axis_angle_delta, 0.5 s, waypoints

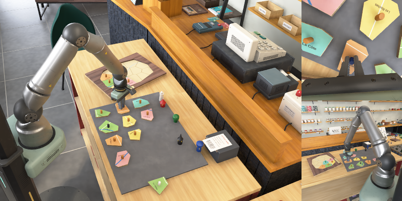R 471 -173 29, 0 0 -100, -100 6 0, 10. Base. Camera -535 -923 1134, 66 37 -65, 50 -87 1

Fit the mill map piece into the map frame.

position: 1.8 0.6 2.4; rotation: 0.00 -0.01 -1.00 11.0; gripper: 0.0
base: 0.0 0.0 0.0
